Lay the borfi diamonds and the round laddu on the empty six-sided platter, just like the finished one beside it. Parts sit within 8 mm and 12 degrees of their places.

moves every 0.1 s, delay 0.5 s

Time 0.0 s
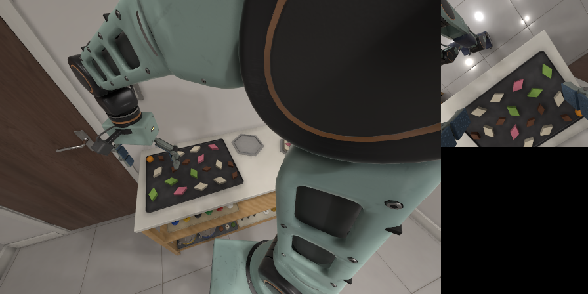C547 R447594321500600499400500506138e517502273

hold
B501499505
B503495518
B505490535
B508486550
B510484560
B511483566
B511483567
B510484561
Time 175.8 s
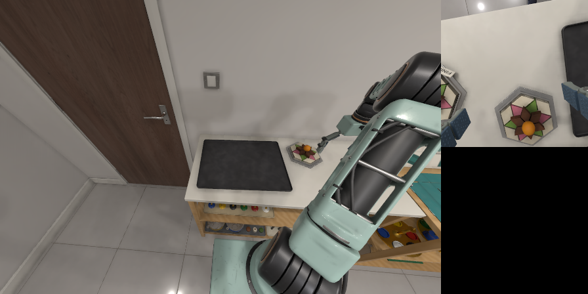C547 R633627366500600500400500497138e578525305

done
